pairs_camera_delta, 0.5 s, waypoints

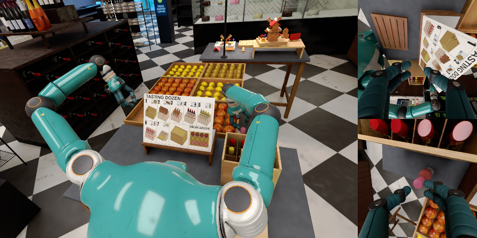R 350 29 1015, 44 72 53, -90 32 31, 25, tips 0 -22 145, 12 21 146, -12 21 147. L -237 -84 923, 56 73 39, 30 -62 72, 26, tips 0 22 146, 12 -21 147, -12 -21 147. Base. Camera 902, -11 -78 -61

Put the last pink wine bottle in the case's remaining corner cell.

R: position x=+16 y=+23 z=+20 rotation rx=+0.2 ry=+0.0 rz=-0.1 grip=+10 thumb thumb_x=+0 thumb_y=-4 thumb_z=+0 index index_x=+0 index_y=+4 index_z=+0 middle middle_x=+0 middle_y=+5 middle_z=+0 | L: position x=+0 y=+0 z=+1 grip=+1 thumb thumb_x=+0 thumb_y=+0 thumb_z=+0 index index_x=+0 index_y=+0 index_z=+0 middle middle_x=+0 middle_y=+0 middle_z=+0 | base forward=+0 left=+0 turn_left=+0.0
